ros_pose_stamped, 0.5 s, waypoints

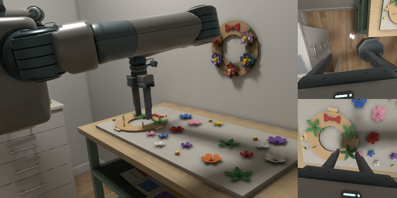R 510 -53 80, 0 -1 -100, -12 -99 1, 65. L 353 475 273, 0 0 -100, 0 -100 0, 128. Base. Camera -174 -881 401, 64 73 -23, 74 -67 -9
right_pose: {position: {x: 0.5095, y: -0.0526, z: 0.0799}, orientation: {x: 0.998, y: -0.061, z: 0.001, w: 0.003}}
right_gripper: {position: 0.0645}
left_pose: {position: {x: 0.3526, y: 0.4754, z: 0.2731}, orientation: {x: 1.000, y: 0.000, z: -0.001, w: 0.001}}
left_gripper: {position: 0.1280}
base: {forward: 0.0000, left: 0.0000, turn_left: 0.000}

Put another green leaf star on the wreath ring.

right_pose: {position: {x: 0.5051, y: -0.0406, z: 0.0705}, orientation: {x: 0.998, y: -0.061, z: 0.000, w: 0.000}}
right_gripper: {position: 0.0634}
left_pose: {position: {x: 0.3527, y: 0.4746, z: 0.2738}, orientation: {x: 1.000, y: 0.000, z: -0.001, w: 0.001}}
base: {forward: 0.0000, left: 0.0002, turn_left: 0.000}
